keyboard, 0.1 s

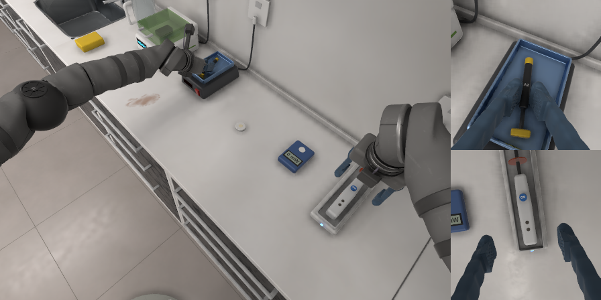R 311 536 275, 19 97 18, 70 0 -72, 80. L -48 636 789, 40 63 67, 86 0 -51, 10. Camera 1571, 2 83 56, 100 -2 0

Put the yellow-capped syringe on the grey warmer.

L> z18
